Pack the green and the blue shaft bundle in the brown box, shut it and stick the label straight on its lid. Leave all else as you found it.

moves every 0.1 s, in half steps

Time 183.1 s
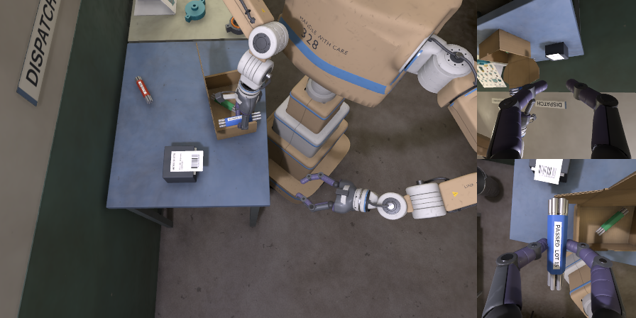C572 R494715353481598491487507599021t500481645i500519646e485628406 L539720298416545530466499406028t500523646i500478646e650671295

R535538559504540500500e514504488
R521544561506540503500e510510487
R503546561508540503500e500520486
R489550561507538505500e488530486
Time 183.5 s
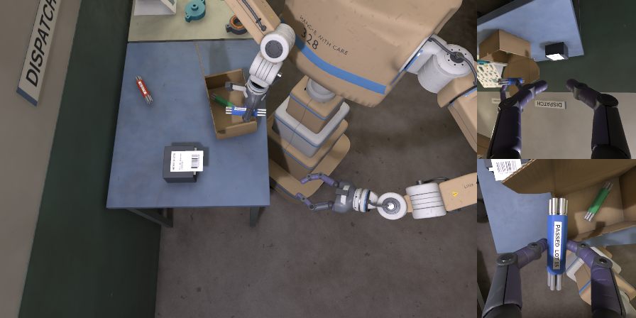C572 R497725365477597500516503599021t500481645i500519646e486630404 L539720298416545530466499406028t500523646i500478646e650671295

R474552561507538507500e481534488
R466554560507538507500e481536490
R461554558507538509500e487526492
R459552557507536509500e489526493
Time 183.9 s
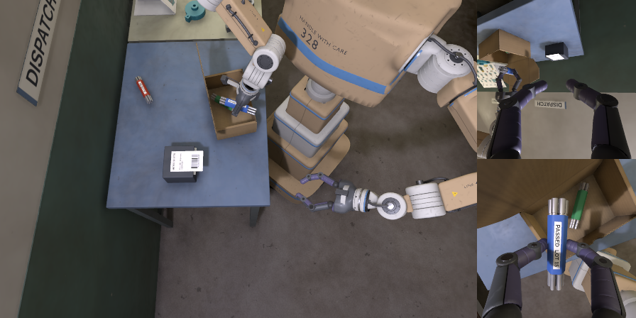C572 R491736375474596510538500592021t500481645i500519646e482637402 L538720298416546530466499406028t500523646i500478646e650671295

R462544550505530509500e487528494
R469532539503524506500e486526496
R483516522
R495502509502504502500
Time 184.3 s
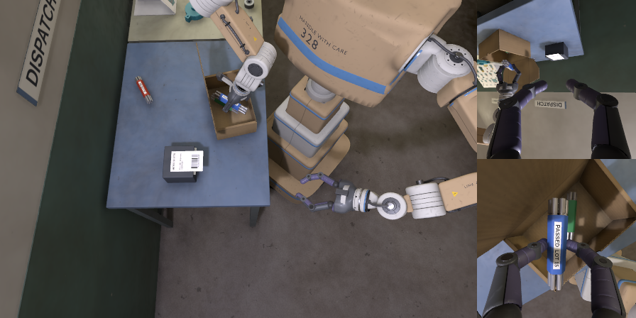C572 R485744383472594518554500584021t500481645i500519646e479641402 L538720298416546530466499406028t500523646i500478646e650671295

hold
hold
R498516504
R496540503
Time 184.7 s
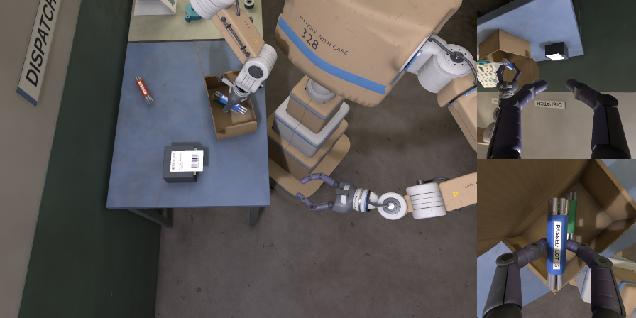C572 R484747384471594519554500584021t500481645i500519646e480642401 L539720298416545530466499406028t500523646i500478646e650671295

R498568502
R500584500
R500586500
R500576502e495574487
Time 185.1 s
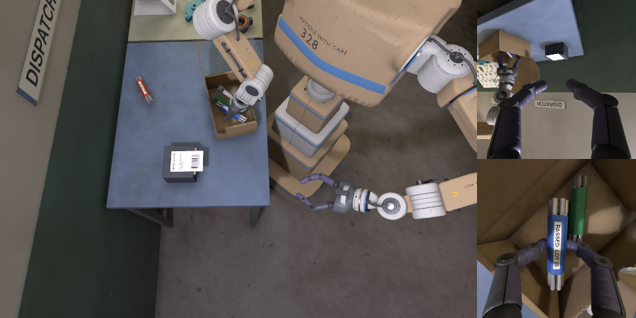C572 R484764383471594519554499584021t500481645i500519646e480656396 L539720298416546530466499406028t500523646i500478646e650671295

R505550509e495556495
R510526517
R513510524
R517510526
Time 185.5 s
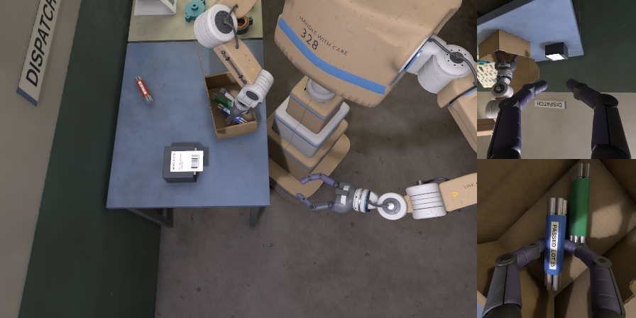C572 R485769385471594519554500584021t500477646i500514644e479663396 L539720298416545530466499406028t500523646i500478646e650671295

R508512515t500527488i500471485
R496514498
R493516491
R493516491
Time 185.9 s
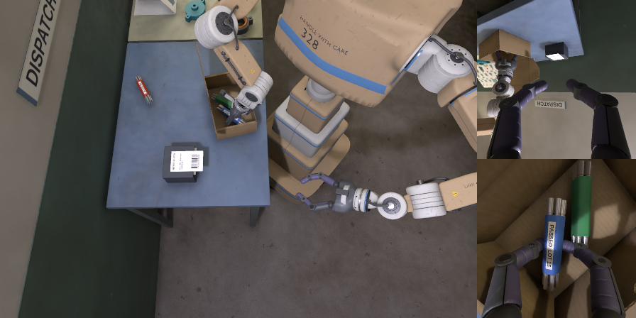C572 R485770384472594520554498584021t500476647i500514643e479665395 L539720298416545530466499406028t500523646i500478646e650671295

hold
R498512500
hold
hold
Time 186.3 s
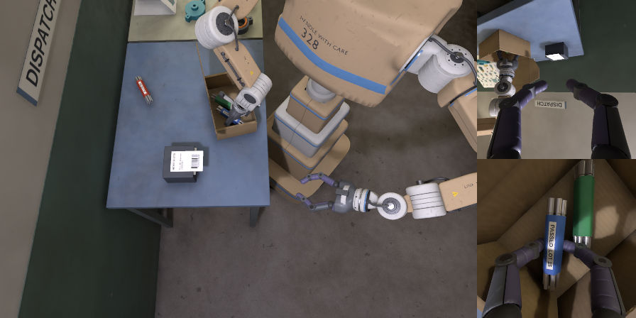C572 R484770383472594520554497584021t500477647i500514643e479665395 L539720298416545530466499406028t500523646i500478646e650671295

R501506506502500496500
R499502506511500491500
R498504504515500490500i500471486
R500504502515500492500i500469484
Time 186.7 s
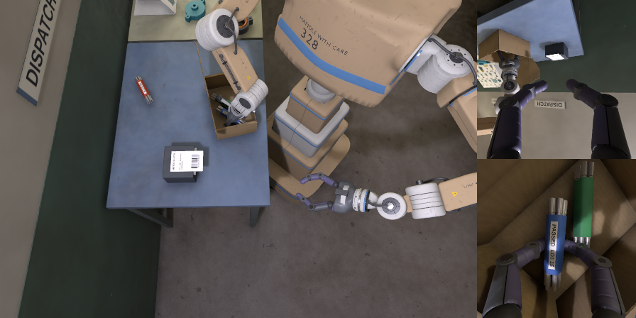C572 R484771384479593530553486583021t500478646i500516644e480666395 L538720298416546530466499406028t500523646i500478646e650671295

R502500502509500495500
hold
hold
R502502504502500496500t500520492i500474488
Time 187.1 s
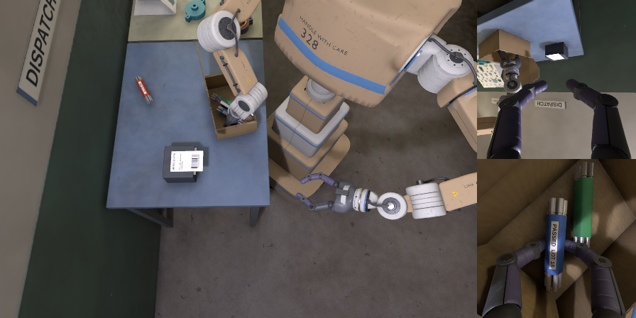C572 R484771384480593532553483583021t500479646i500516644e481667394 L539720298416546530466499406028t500523646i500478646e650671295

R502502504507500495500t500507498i500491497
R502498504t500498500i500501500
R503492506500498500500t500496500i500502499
R503468508496498502500t500494500i500503499
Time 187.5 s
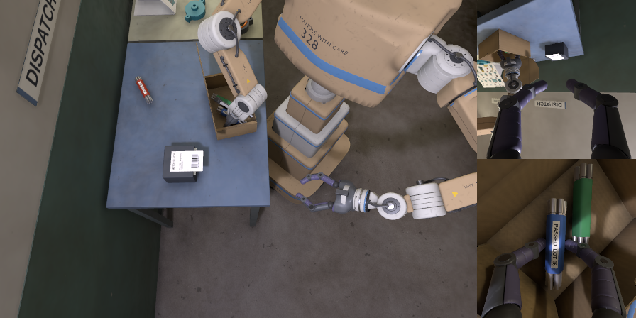C572 R484771384481592534553481583026t500477646i500519645e481667394 L539720298416545530466499406028t500523646i500478646e650671295

R503440508491500505500t500493500i500507500
R505420509487502506500t500496500i500508501
R507414509483504506500i500506502
R507426507476508501500i500504501
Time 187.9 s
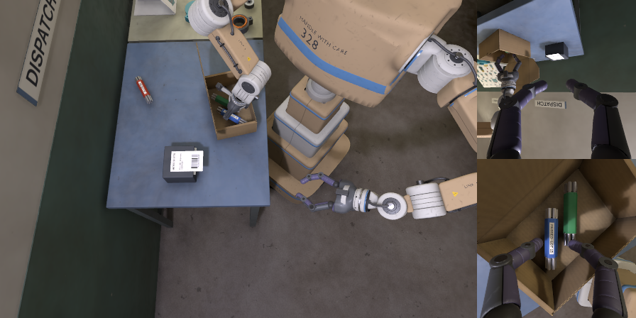C572 R486755385477595523554493584039t500471646i500526646e477655399 L539719298416545530466499406028t500523646i500478646e650671295

R505446505470514494500i500502501
R500462504467516490500
R494470501467516488500e448474564
R488478499473514489500e457480559
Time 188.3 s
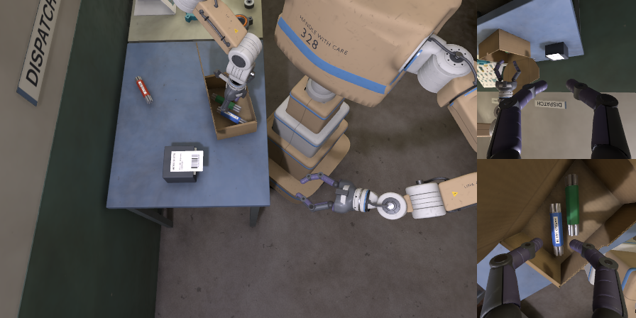C572 R485747384485599502563508577040t500471646i500528646e466647411 L538719298416545530466499406028t500523646i500478646e650671295

R486482496479510489500e466490550
R492490499489504495500e478500530
hold
hold
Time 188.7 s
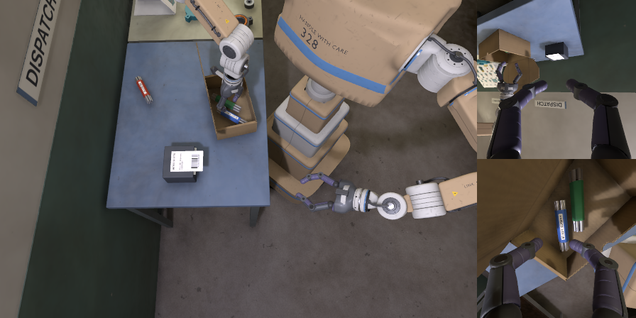C572 R484746383489599496566511574040t500471646i500528646e462645418 L539720298416545530466499406028t500523646i500478646e650671295

hold
R500498504
R497498506
R497500506
hold
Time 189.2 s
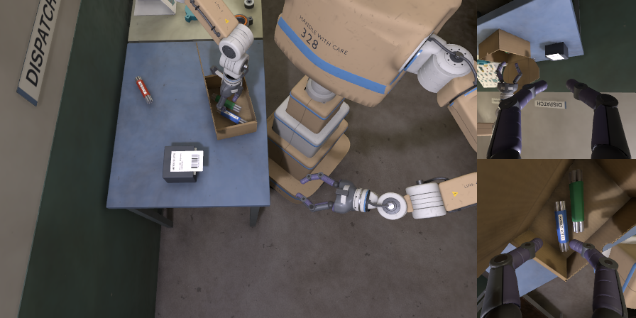C572 R484746383488599496566511575040t500471646i500528646e461646418 L539720298416546530466499406028t500523646i500478646e650671295

hold
hold
B499501497
B498503488
B495506475
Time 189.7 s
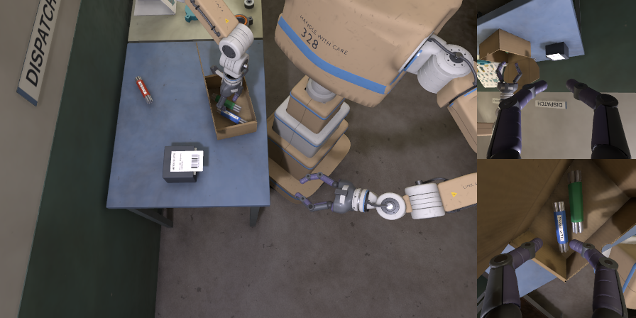C572 R484746385488599496567511574040t500471646i500528646e462646419 L538720298417546531465499406028t500523646i500478646e649671294

B493509461
B490513448
B488515438
B487517432
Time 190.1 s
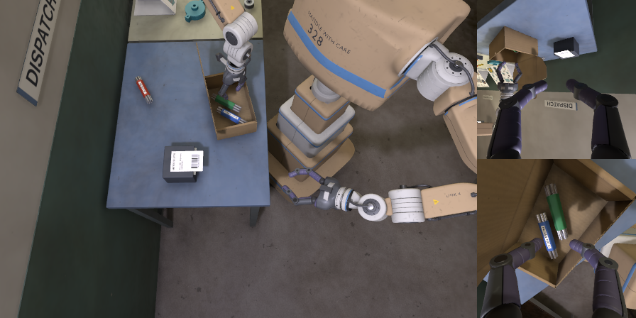C572 R487746397488599498576511564040t500471646i500528646e470646435 L528720304422545543452499412028t500523646i500478646e638671284

B487519424
B486520422
B486520421
B486519423
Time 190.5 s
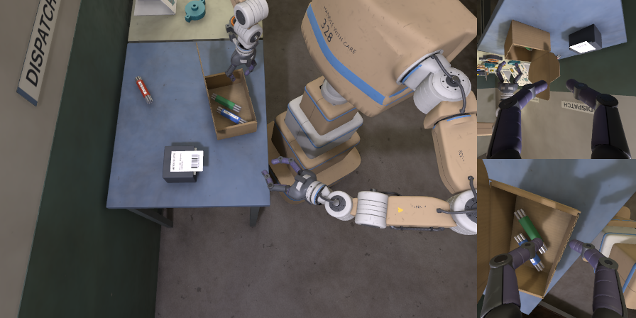C572 R495746415488599500589511545040t500471646i500528646e487646456 L515720316433546559434499425028t500523646i500478646e617671272

B487518428
B488516436
B490513447
B492510458
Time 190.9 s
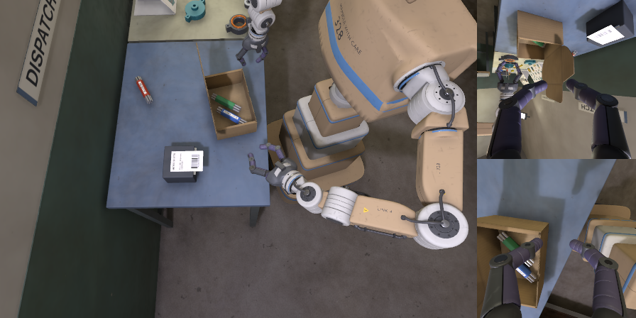C572 R505746429488599503595511528040t500471646i500528646e505646470 L506720328445545570421499439028t500523646i500478646e598671265

B494507470
B497504484
hold
hold
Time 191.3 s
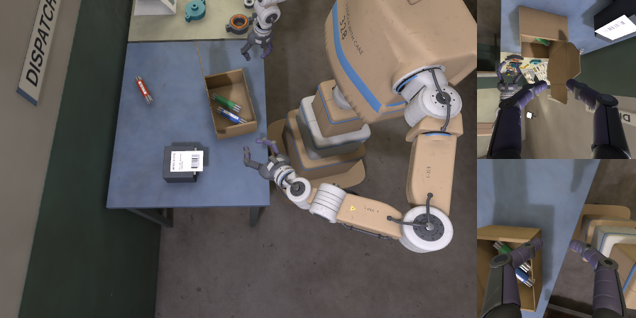C572 R508746433488599503597511522040t500471646i500528646e510646474 L503720332449546573418499443028t500523646i500478646e592671264

hold
hold
R500496502498500500500t500501500i500499500 L502498502
R487494506490502501500t500505500i500495500 L491502505
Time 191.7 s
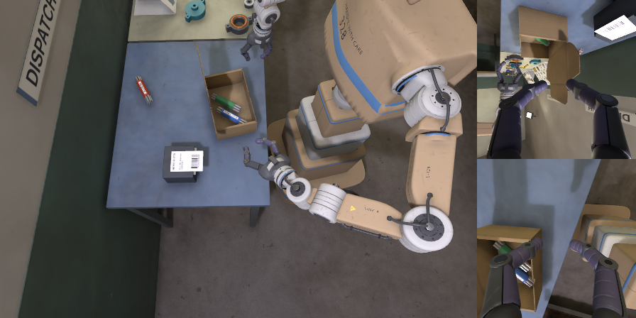C572 R508746433488599503597511522040t500471646i500528646e510646475 L503720331449545573418499443028t500523646i500478646e592671264

R470492512480506502500 L479508509
R452488516470510500500t500505500 L466514516
R441486519464512500500i500496499 L456518517
R437484521462512501500t500508497i500487496 L449522518
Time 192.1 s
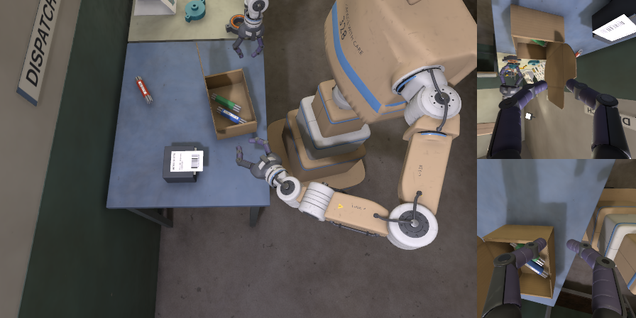C572 R501745435488599488598514515030t500476646i500523646e513649493 L498722333450546573417500444028t500523646i500478646e585673267

R439484519462510501500t500503499i500496499 L447524518
R439482519460510499500t500507498i500491497 L445526518
R439484519460510499500t500496502i500506502 L445524518500498500500
R439484519460510497500 L450522516
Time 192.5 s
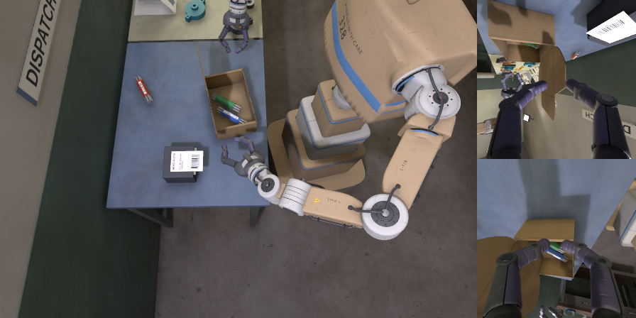C572 R486741438487590459599516502016t500482644i500515644e520656511 L485729337450545574417500444028t500523646i500478646e574677272

R439484519460510497500 L456520515
R442486517460510497500 L466516512
R442486515458510495500 L475512509
R442484513458508495500
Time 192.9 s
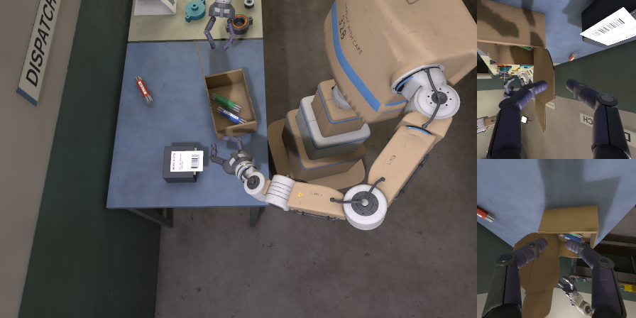C572 R473738441486576436599511491028t500477646i500521646e524664519 L476733340450546573418500443028t500523646i500478646e566680278

R440484509460506495500 L498498500
R439484503460506495500
R440484499460506495500
R448488496466504496500
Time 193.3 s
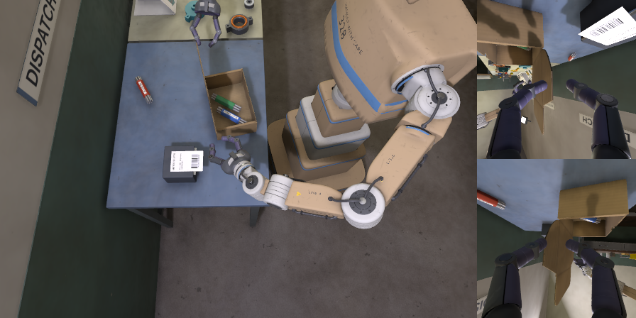C572 R459735442486555418599504485028t500477646i500522646e522672517 L476733340449546573418500443028t500523646i500478646e566680278

R462490495474502497500
R480494496486502498500
hold
hold
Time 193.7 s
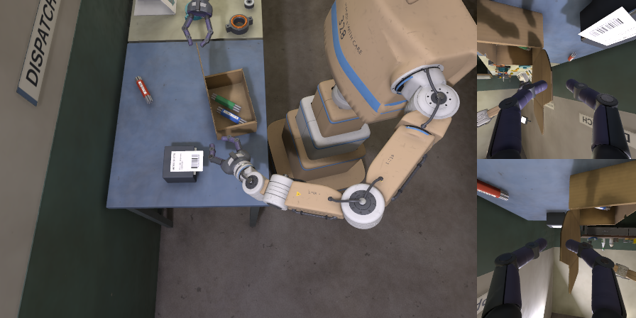C572 R454734441486546412599500484028t500477646i500522646e520677513 L476733340449546573418500443028t500523646i500478646e566680278

R504496500
L502498500
hold
R504496497 L502498500
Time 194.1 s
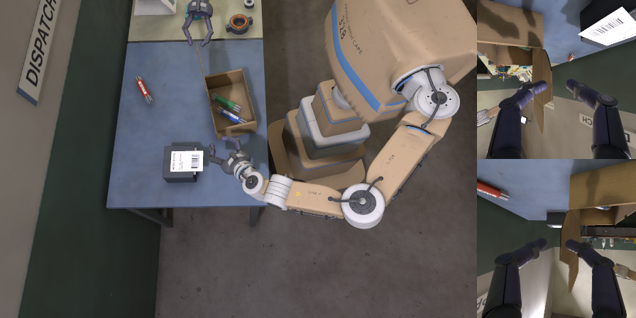C572 R454734441486546412599500484028t500477646i500522646e520677514 L476733340449546573418500443028t500523646i500478646e566680278

hold
R504494497
hold
hold
R502498500
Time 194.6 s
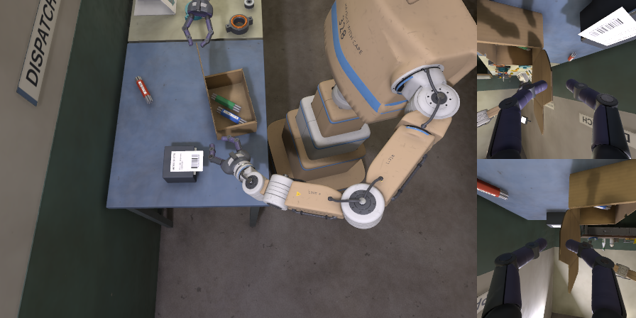C572 R454733441486546412599500484028t500477646i500522646e520677514 L476733340449546573418500443028t500523646i500478646e566680278

R503500494t500505500i500496501 L502500504t500494500i500504501
R504506482 L500506514
R505508472498500500500t500505500i500496500 L499512524t500494500i500505500
R508508471t500505500i500494500 L499512528t500494500i500506500
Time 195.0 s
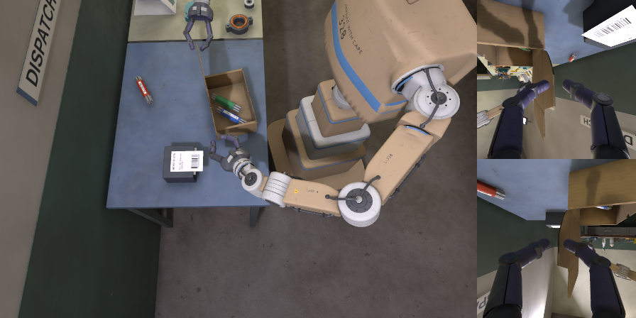C572 R454735437486545412599500484019t500483646i500518647e520678512 L475735343449546573418500443018t500517646i500482647e564681279

R510508471t500505500i500494500 L499510528t500494500i500506500
R510508471t500505500 L497506528t500494500i500506500
R509504477t500505500i500494500 L497504522t500494500i500506500
Rt500505500i500494500 Lt500494500i500506500
